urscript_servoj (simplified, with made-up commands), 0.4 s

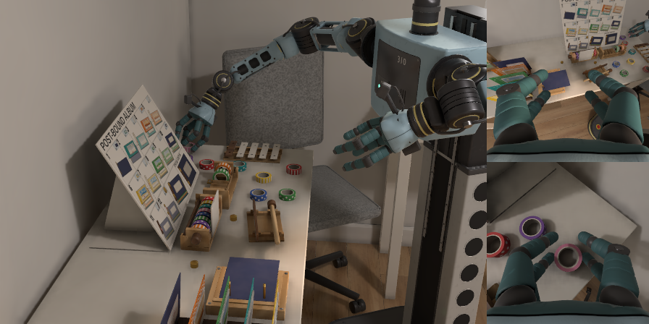R joints 46 80 -71 81 -66 28 -130, 544 -473 32, 62 23 -75, 35 -94 0, 27, tips 19 -21 131, 19 22 131, -19 29 131, -19 -29 131. L joints 62 126 -59 132 149 -39 38, 401 328 318, 65 -54 -53, -64 -77 0, 56, tips 19 36 131, 19 -36 131, -19 -36 131, -19 36 131. Torso joints 683. Base. Camera 942 1350 814, -28 -87 -42, -95 31 0
right: servoj([0.8002, 1.3944, -1.2308, 1.4218, -1.1452, 0.4842, -2.2650])
right: rq_move(193)
right: set_thumb([0.019, -0.021, 0.131])
right: set_index([0.019, 0.022, 0.131])
right: set_middle([-0.019, 0.029, 0.131])
right: set_ring([-0.019, -0.029, 0.131])
left: servoj([1.0872, 2.1998, -1.0238, 2.3015, 2.6085, -0.6886, 0.6590])
left: rq_move(126)
left: set_thumb([0.019, 0.036, 0.131])
left: set_index([0.019, -0.036, 0.131])
left: set_middle([-0.019, -0.036, 0.131])
left: set_ring([-0.019, 0.036, 0.131])
set_torso([0.683])
set_base([0.000, 0.000, 0.0000])

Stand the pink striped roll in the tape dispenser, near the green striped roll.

right: servoj([0.8721, 1.4390, -1.2022, 1.5860, -1.2589, 0.6452, -2.2244])
right: rq_move(255)
right: set_thumb([0.019, -0.001, 0.123])
right: set_index([0.019, -0.008, 0.117])
right: set_middle([-0.019, -0.005, 0.118])
right: set_ring([-0.019, 0.004, 0.118])
left: rq_move(125)
left: set_thumb([0.019, 0.037, 0.131])
left: set_index([0.019, -0.037, 0.130])
left: set_ring([-0.019, 0.037, 0.131])
